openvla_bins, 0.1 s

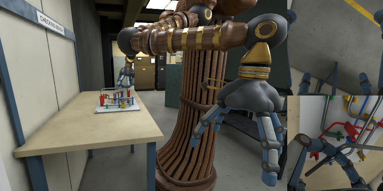R -162 -66 1176, -21 94 26, -93 -28 24, 2, tips 0 -10 161, 140 0 161, 0 11 161, -141 0 162. L 248 135 376, -8 97 22, 4 -21 98, 195, tips 0 110 179, 110 0 179, 0 -110 179, -110 0 179. Base. Camera 344, 0 -97 -24

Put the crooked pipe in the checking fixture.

128 129 128 128 128 128 0 128 128 128 128 128 128 128 128 128 128 128 128 128 128 128 128 128 128 255 128 128 128 128 128 128 128 128 128 128 128 128 128 128 128
